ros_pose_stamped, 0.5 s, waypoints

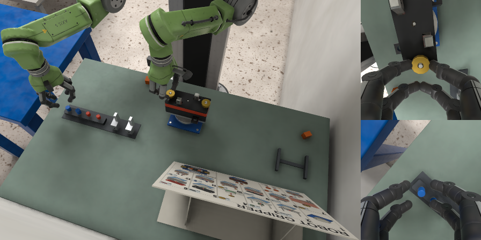R 498 -337 880, 0 0 -100, -72 70 0, 29, tips 19 -23 146, 18 22 146, -18 22 147, -18 -23 147. L 394 11 930, 0 0 -100, 98 -18 0, 22, tips 19 18 146, 18 -20 146, -18 -7 142, -18 5 142. Base. Camera 834 206 1603, -46 -15 -88, -30 95 -1
right_pose: {position: {x: 0.4978, y: -0.3371, z: 0.8798}, orientation: {x: -0.390, y: 0.921, z: -0.001, w: 0.000}}
right_gripper: {position: 0.0288}
right_thumb: {thumb_x: 0.0185, thumb_y: -0.0225, thumb_z: 0.1463}
right_index: {index_x: 0.0184, index_y: 0.0222, index_z: 0.1462}
right_middle: {middle_x: -0.0184, middle_y: 0.0224, middle_z: 0.1468}
right_ring: {ring_x: -0.0184, ring_y: -0.0227, ring_z: 0.1468}
left_pose: {position: {x: 0.3935, y: 0.0107, z: 0.9300}, orientation: {x: -0.767, y: -0.642, z: -0.001, w: 0.002}}
left_gripper: {position: 0.0223}
left_thumb: {thumb_x: 0.0185, thumb_y: 0.0184, thumb_z: 0.1464}
left_index: {index_x: 0.0184, index_y: -0.0199, index_z: 0.1463}
left_middle: {middle_x: -0.0184, middle_y: -0.0068, middle_z: 0.1423}
left_ring: {ring_x: -0.0184, ring_y: 0.0049, ring_z: 0.1417}
base: {forward: 0.0000, left: 0.0000, turn_left: 0.000}

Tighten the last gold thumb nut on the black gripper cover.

right_pose: {position: {x: 0.4980, y: -0.3367, z: 0.8799}, orientation: {x: -0.390, y: 0.921, z: -0.001, w: 0.000}}
right_gripper: {position: 0.0292}
right_thumb: {thumb_x: 0.0185, thumb_y: -0.0227, thumb_z: 0.1463}
right_index: {index_x: 0.0184, index_y: 0.0225, index_z: 0.1463}
right_middle: {middle_x: -0.0184, middle_y: 0.0229, middle_z: 0.1463}
right_ring: {ring_x: -0.0184, ring_y: -0.0231, ring_z: 0.1464}
left_pose: {position: {x: 0.3794, y: 0.0248, z: 0.9296}, orientation: {x: -0.994, y: -0.105, z: -0.001, w: 0.002}}
left_gripper: {position: 0.0078}
left_thumb: {thumb_x: 0.0185, thumb_y: 0.0060, thumb_z: 0.1415}
left_index: {index_x: 0.0184, index_y: -0.0023, index_z: 0.1398}
left_middle: {middle_x: -0.0184, middle_y: -0.0024, middle_z: 0.1405}
left_ring: {ring_x: -0.0184, ring_y: 0.0004, ring_z: 0.1397}
base: {forward: -0.0001, left: 0.0000, turn_left: 0.000}
